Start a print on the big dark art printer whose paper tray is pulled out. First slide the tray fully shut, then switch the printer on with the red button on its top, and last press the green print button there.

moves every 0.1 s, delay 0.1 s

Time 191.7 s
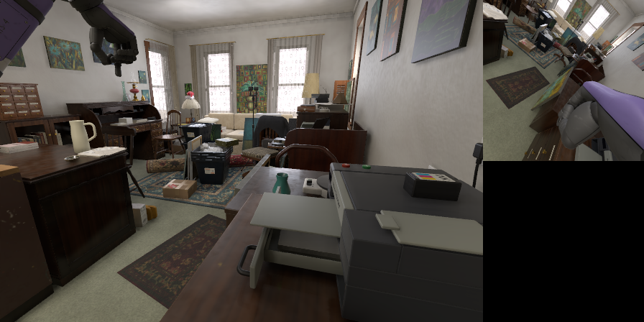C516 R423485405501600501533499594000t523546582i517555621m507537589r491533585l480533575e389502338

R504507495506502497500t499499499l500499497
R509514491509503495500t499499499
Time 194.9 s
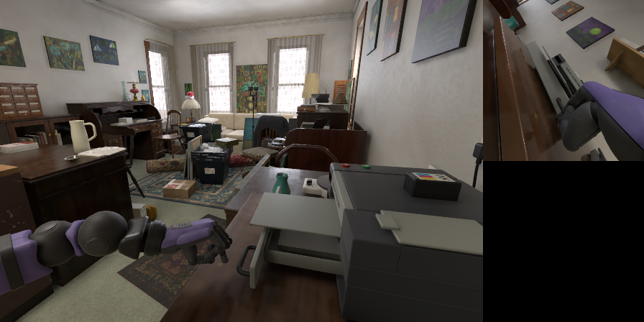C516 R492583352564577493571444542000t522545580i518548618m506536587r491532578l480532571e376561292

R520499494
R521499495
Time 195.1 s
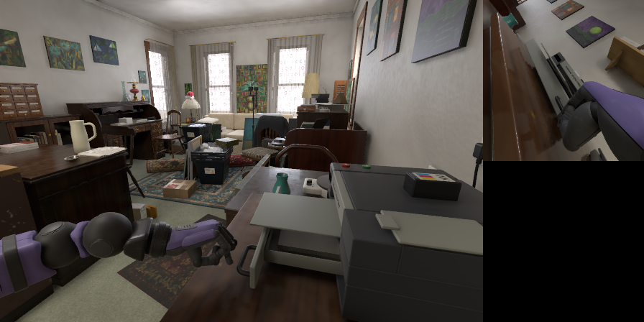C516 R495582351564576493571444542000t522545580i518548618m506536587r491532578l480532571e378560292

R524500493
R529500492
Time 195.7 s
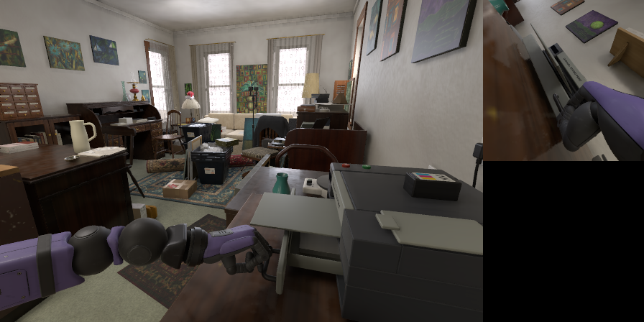C516 R517583345564577493572445543000t522545580i519544617m506536587r491532578l480532571e392552293

R539497490i499506502
R532497492i499507503
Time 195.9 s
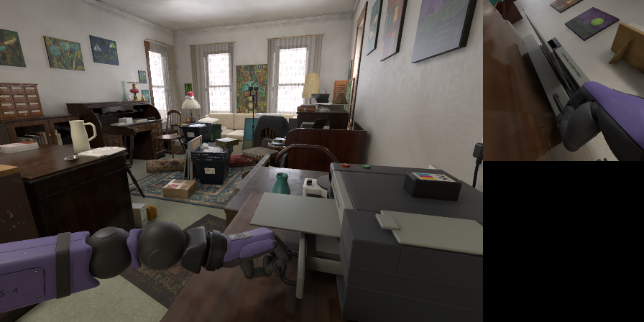C516 R523583343564577493572445543000t522545580i519545617m506536587r491532578l480532571e398547294

R524498494
R519498496i499507503
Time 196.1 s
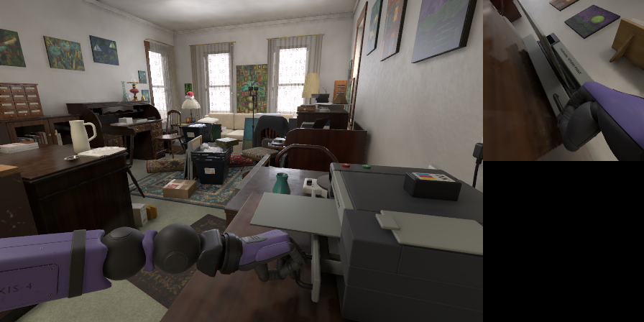C516 R527583341564577493572445543000t522545580i519545618m506536587r491532578l480532571e403543294

R513497498i498508502
R509497499t499500500i498509503
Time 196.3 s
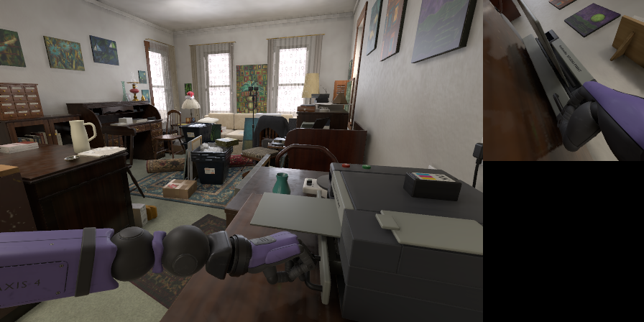C516 R530583340564577493572445543000t522545580i518546618m506536587r491532578l480532571e406540295

R507497499i498510503
R506497499i498510503
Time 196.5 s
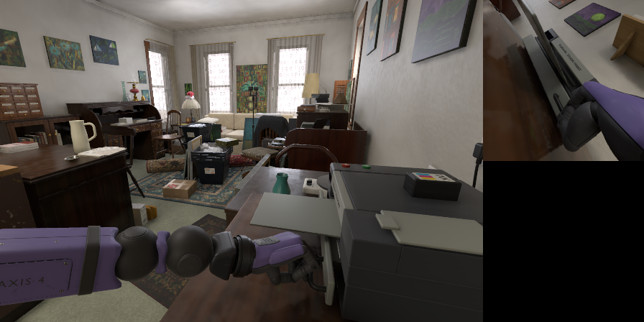C516 R531583340564577493572445543000t522545580i518547618m506536587r491532578l480532571e407538295

R506497500i498510503
R505497501
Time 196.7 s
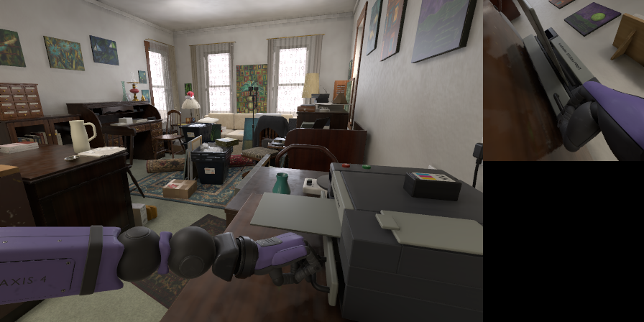C516 R532583340564577493572445543000t522545580i518547618m506536587r491532578l480532571e408537295

R506497501i498509502
R505497501
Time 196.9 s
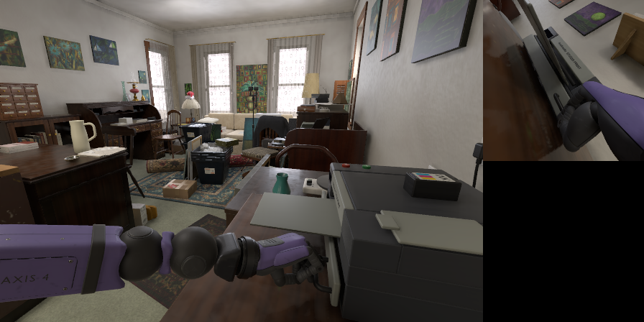C516 R533583339564577493572445543000t522545580i518548618m506536587r491532578l480532571e409536295

R506497500
R505497500i498509503
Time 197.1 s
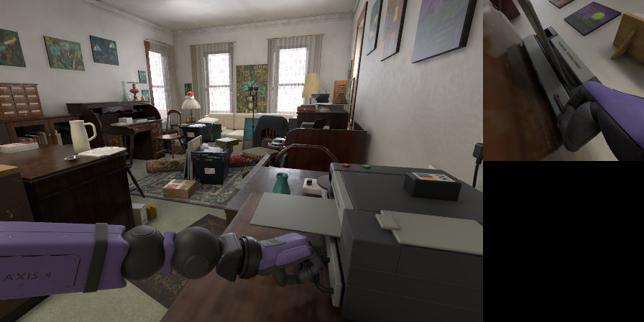C516 R533583339564577493571445543000t522545580i518548618m506536587r491532578l480532571e410535295

Ri498509503
R503497500i499507503
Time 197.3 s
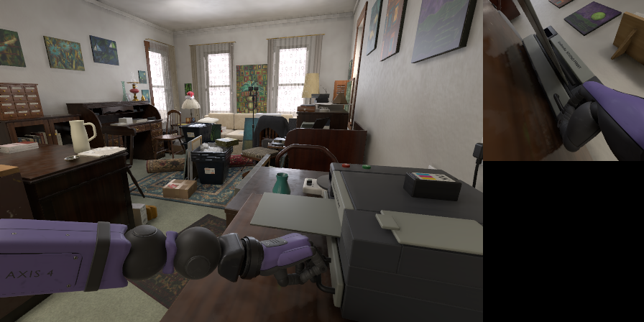C516 R534583339564577493571445543000t522545580i518547617m506536587r491532578l480532571e410534295

hold
R503497500500501500500i499505502
Ri499505502
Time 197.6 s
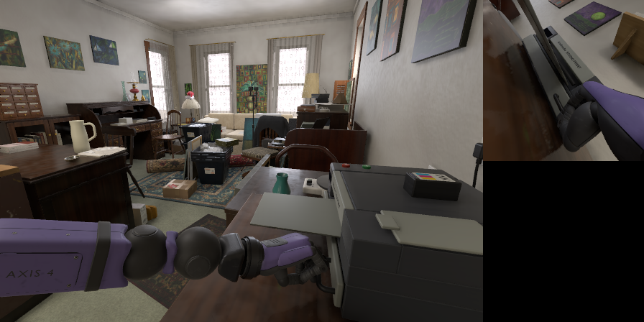C516 R534583339564577493572445542000t522545580i519546617m506536587r491532578l480532571e411534295

Ri499504502
hold
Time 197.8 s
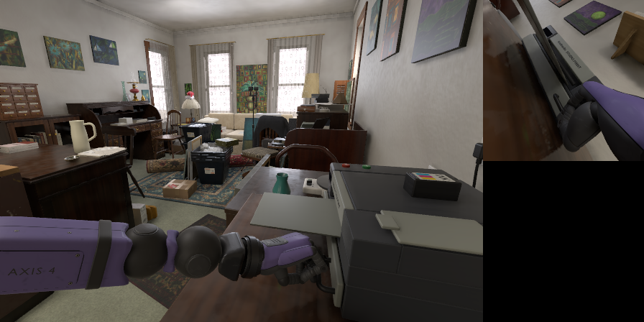C516 R534583339564577492572445542000t522545580i519545617m506536587r491532578l480532571e411533296

R503498500i499502501
R504497499i499504501
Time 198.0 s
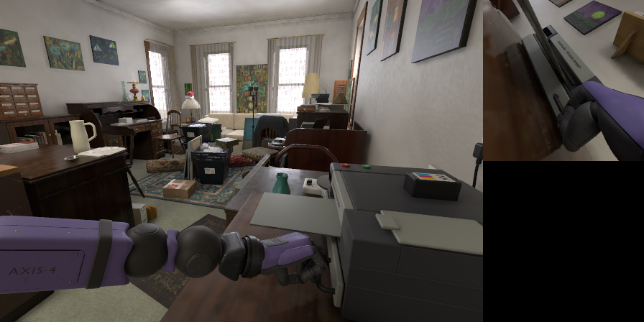C516 R534583339564577492572445542000t522545580i519545617m506536587r491532578l480532571e411533296

R506498499i499505501
R506498498i499506502
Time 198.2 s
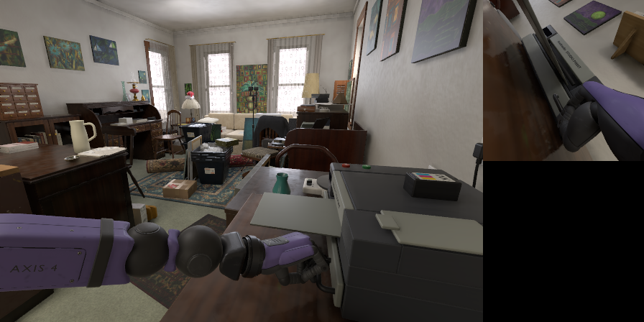C516 R535583340564577493572445542000t522545580i519543616m506536587r491532578l480532571e412531296

R507499497
R508499496i498508504
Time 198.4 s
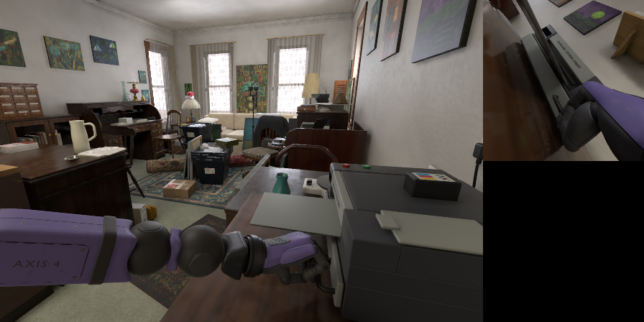C516 R535582340564577493572444542000t522545580i520540614m506536587r491532578l480532571e414529297

R501499500500500500500
hold
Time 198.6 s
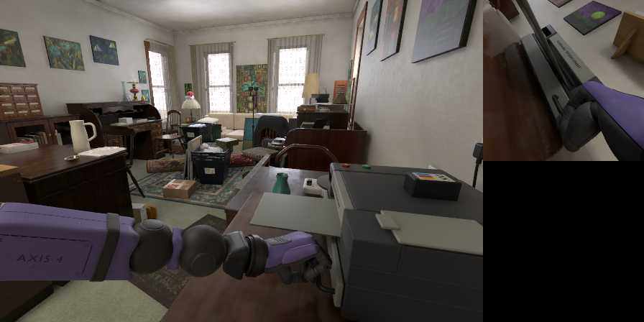C516 R536582340564577493572444542000t522544580i520537613m506536587r491532578l480532571e415527297

hold
Ri498508503
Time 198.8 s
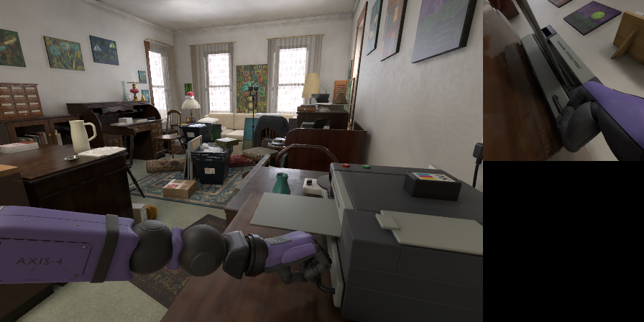C516 R535583340564577493572444542000t522544580i519542616m506536587r491532578l480532571e413530297

hold
hold
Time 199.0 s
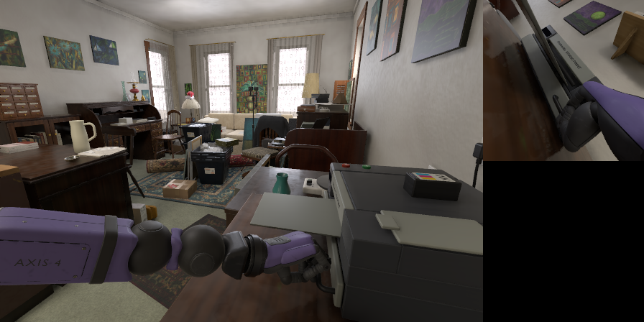C516 R535582340564577493572444542000t522545580i519541615m506536587r491532578l480532571e413530297

R495495501503502501500i498509504
R488489502507503502500
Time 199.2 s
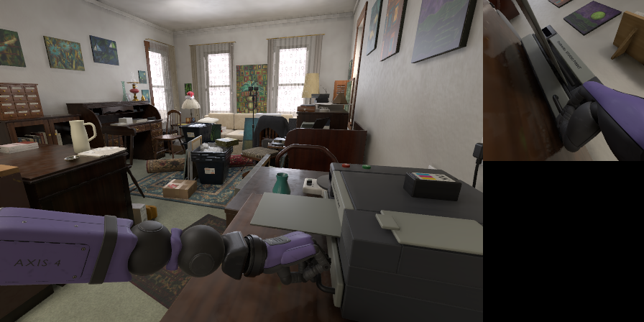C516 R535582340564577493572444542000t522545580i519541615m506536587r491532578l480532571e412532296

R484477502511504504500
R485470500513505505500
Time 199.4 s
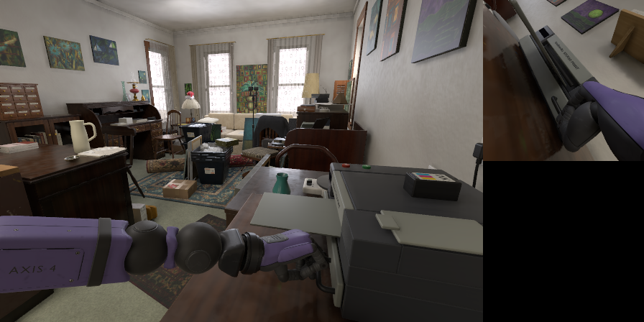C516 R532579340563578496573443537000t522545580i518548619m506536587r491532578l480532571e406539294

R491461497515506506500
R497457493517507506500
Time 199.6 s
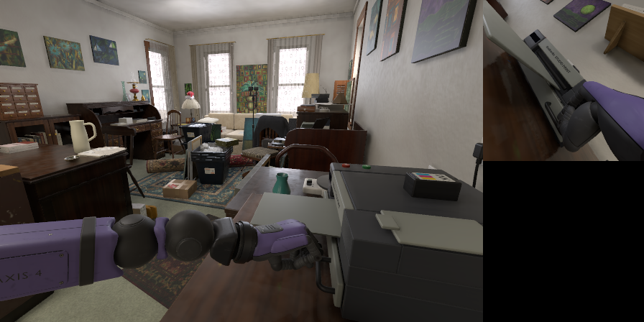C516 R529572341560580502577442528000t522545580i518550619m506536587r491532578l480532571e403543293

R506454488517507506500
R509457485517507506500
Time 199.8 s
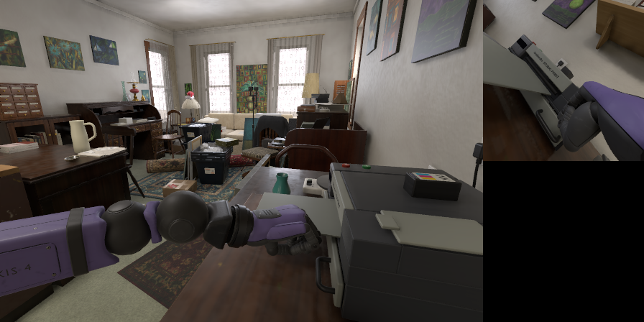C516 R529563339557582509580442517000t522545580i518550619m506536587r491531578l480532571e404543292

R512459482517506507500
R516460479517507507500
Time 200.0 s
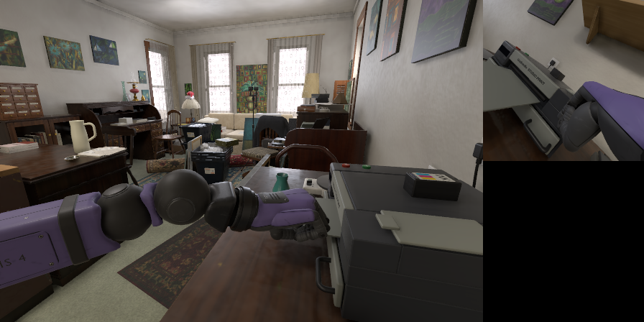C516 R531555336554582516583444507000t522545580i518550619m506536587r491531578l480532571e406542291

R519462476517507506500
R520467474517507506500
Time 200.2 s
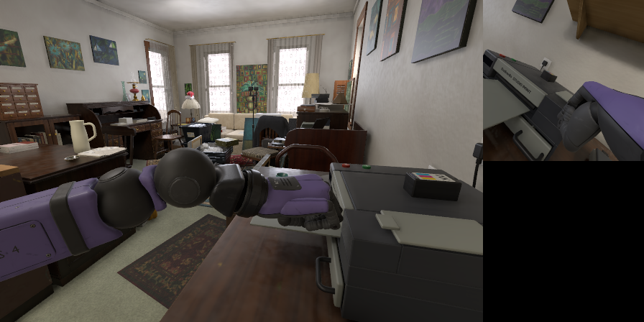C516 R534547332551582524585448496000t522545580i518550619m506536587r491531578l480532571e410539289

R520473472516506506500
R520479472514505505500
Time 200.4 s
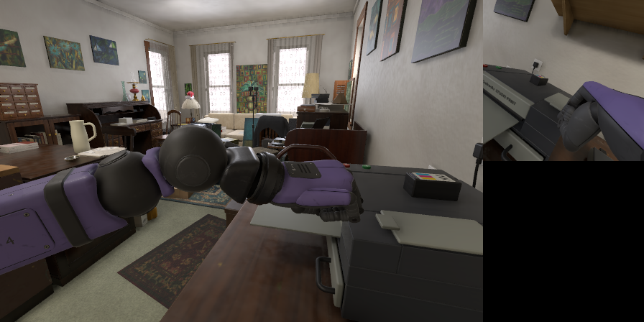C516 R538541327550581531587452486000t522545580i518550619m506536587r491531578l480532571e413536286

R516487476511504504500
R511493480509503503500
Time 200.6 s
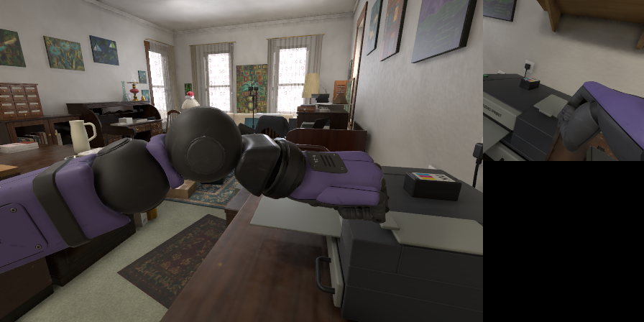C516 R541536321548579537588456479000t522545580i518550619m506536587r491531578l480532571e416534283

R505498489505502502500
hold
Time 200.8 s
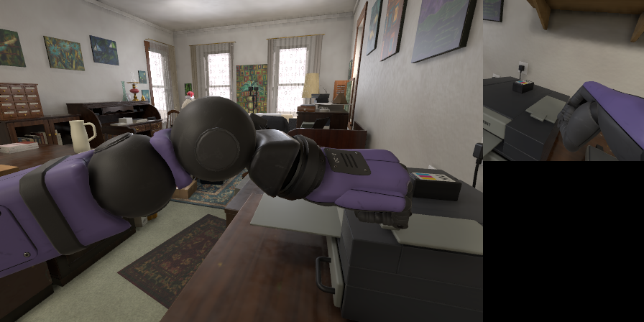C516 R543535318548578541588459475000t522545580i518550619m506536587r491531578l480532571e417533281

R500500501
hold
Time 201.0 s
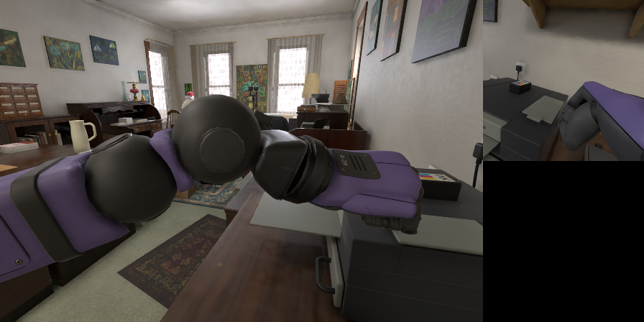C516 R543535317547578541588460474000t522545580i518550619m506536587r491531578l480532571e417533281

hold
B502500500
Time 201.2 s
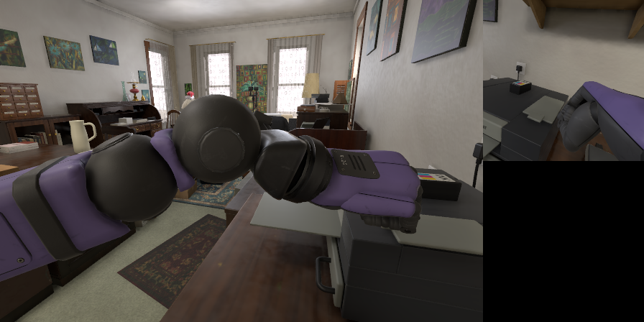C516 R543535317547578541588460474000t522545580i518550619m506536587r491531578l480532571e417533281

B509500500
B520500500
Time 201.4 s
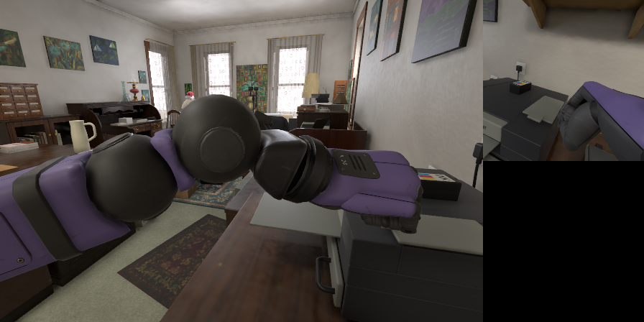C516 R543535317547578541588460474000t522545580i518550619m506536587r491531578l480532571e418533282

B531500500
B541500500
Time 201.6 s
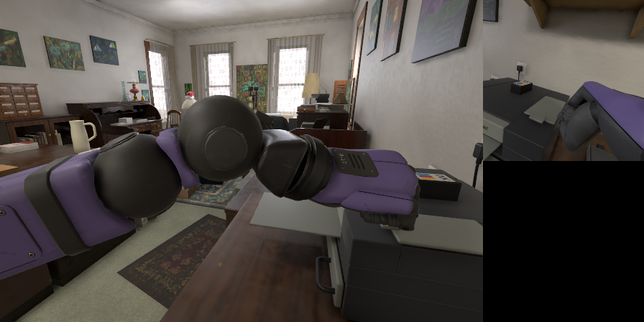C516 R545536322547578541588460475000t522545580i518550619m506536587r491531578l480532571e419533287

B550500500
B558500500
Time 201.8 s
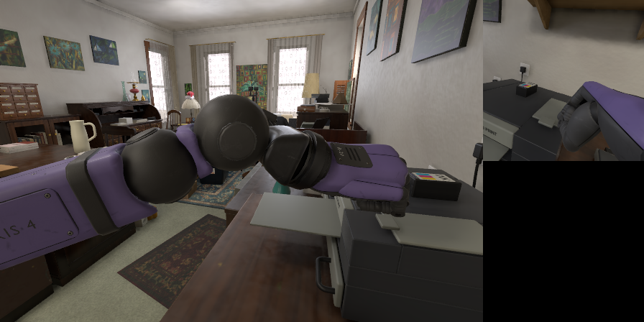C516 R548536330548578541588460475000t522545580i518550619m506536587r491531578l480532571e423533296

B564500500
B569500500
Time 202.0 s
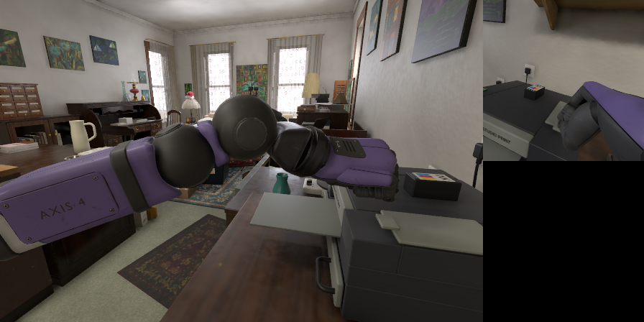C516 R552535341548578541588460475000t522545580i518550619m506536587r491531578l480532571e427533308

B572499500
B573499500
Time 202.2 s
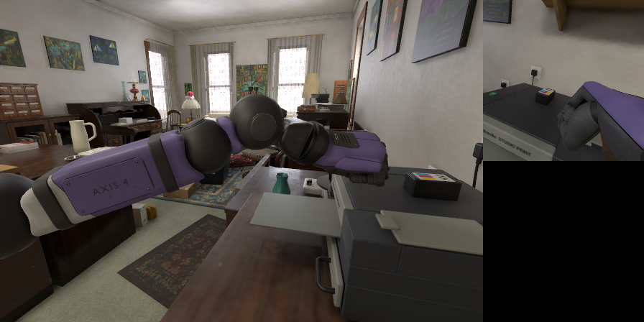C516 R558536358548578541588460475000t522545580i518550619m506536587r491531578l480532571e432533322

B573500500
B572501500
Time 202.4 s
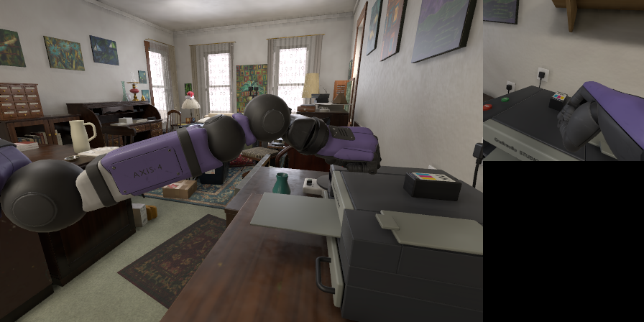C516 R562535369548578541588460474000t522545580i518550619m506536587r491531578l480532571e437533336

B569500500
B563499499
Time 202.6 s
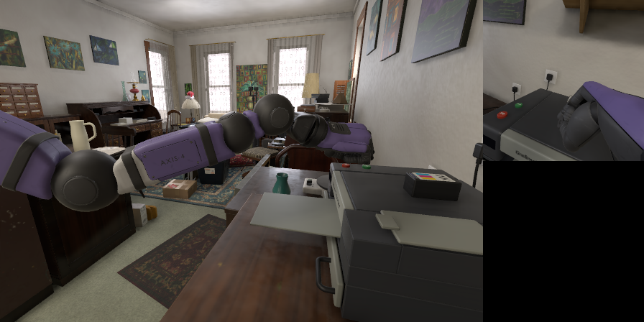C516 R566535383548578541588460474000t522545580i518550619m506536587r491531578l480532571e441533349

B557500499
B549500500
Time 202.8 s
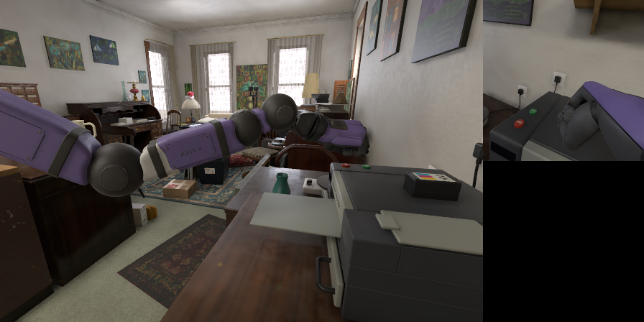C516 R572535397548578541588460474000t522545580i518550619m506536587r491531578l480532571e445533360

B540500500
B530500500
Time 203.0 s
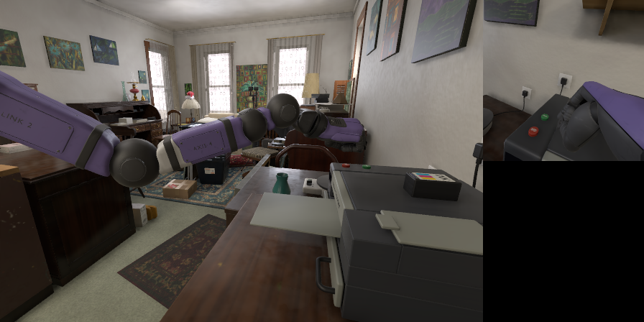C516 R575535405548578541588460474000t522545580i518550619m506536587r491531578l480532571e448533369

B520500500
hold
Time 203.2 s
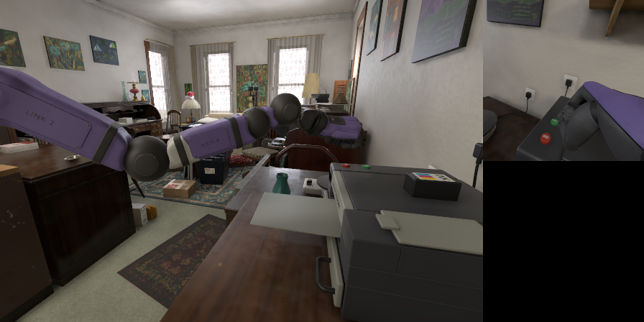C516 R576535409548578541588460474000t522545580i518550619m506536587r491531578l480532571e450533373

hold
hold
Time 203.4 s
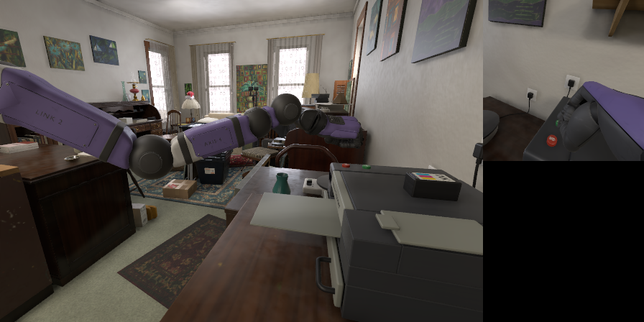C516 R577535410548578541588460474000t522545580i518550619m506536587r491531578l480532571e450533374

hold
hold
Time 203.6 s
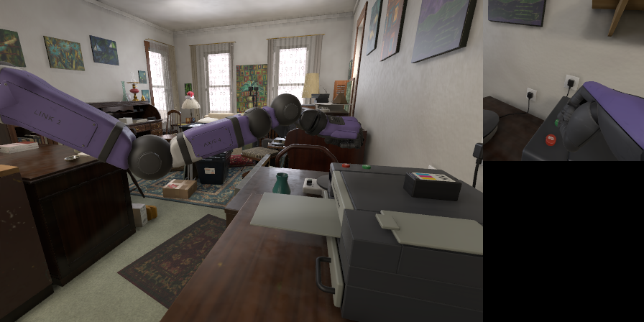C516 R576536409548578541588460474000t522545580i518550619m506536587r491531578l480532571e450533373

hold
R501506502
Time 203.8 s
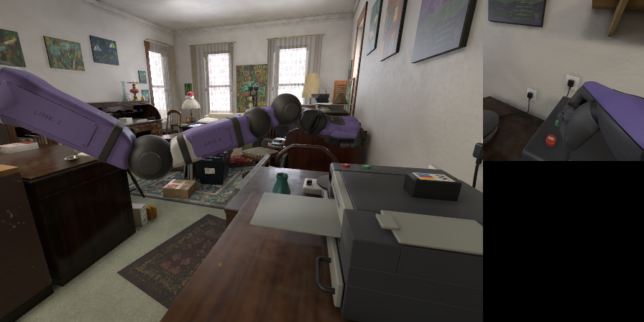C516 R576535410548578541588460474000t522545580i518550619m506536587r491531578l480532571e450533373

R502513504
R502520504
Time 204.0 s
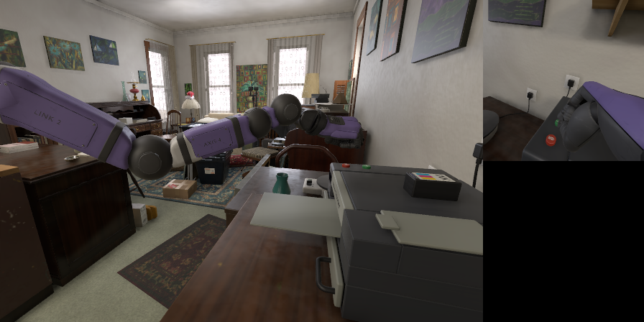C516 R577537410548578541588460474000t522545580i518550619m506536587r491531578l480532571e450533374

R501523503
R501521502
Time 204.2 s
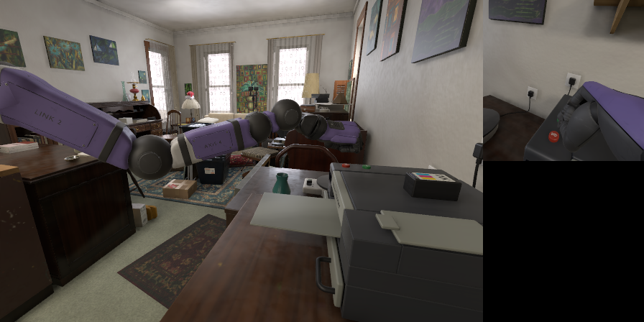C516 R577542411547578541588460474000t522545580i518550619m506536587r491531578l480532571e450534374

R500517501
R500513500
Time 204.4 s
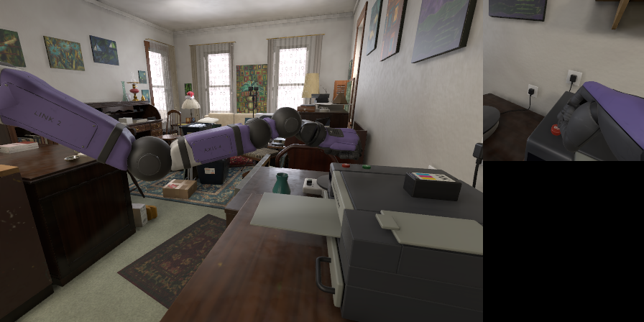C516 R577545411548578541588460474000t522545580i518550619m506536587r491531578l480532571e449534374

R500511500
R500509500
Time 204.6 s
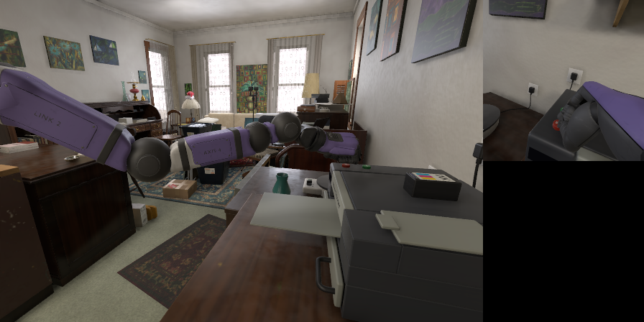C516 R577548411548578541588460474000t522545580i518550619m506536587r491531578l480532571e449535374

R500507500
R500506500
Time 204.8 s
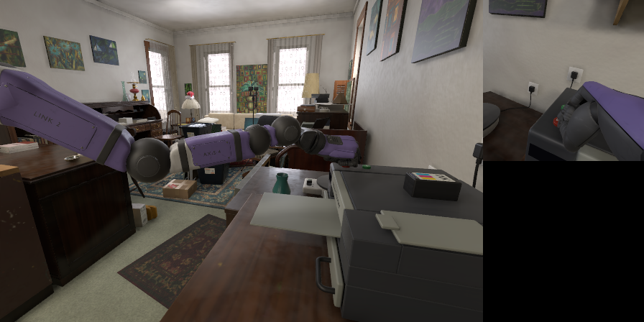C516 R577549411548578541588459474000t522545580i518550619m506536587r491531578l480532571e449535373

R500505500
R499502500
